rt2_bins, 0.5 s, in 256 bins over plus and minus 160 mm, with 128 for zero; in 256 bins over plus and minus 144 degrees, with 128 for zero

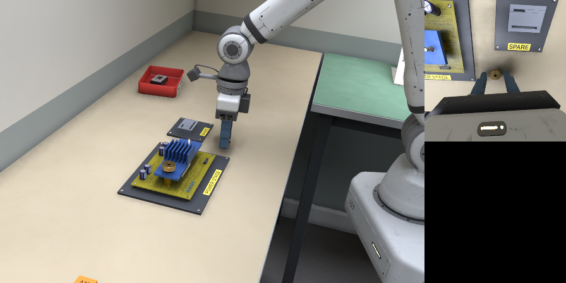R 478 -128 25, -1 1 -100, -21 -98 -1, 39. Base. Camera 620 831 540, -10 -87 -48, -99 6 9

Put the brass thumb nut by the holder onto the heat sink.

0 127 128 124 128 128 128 255 128 128 128
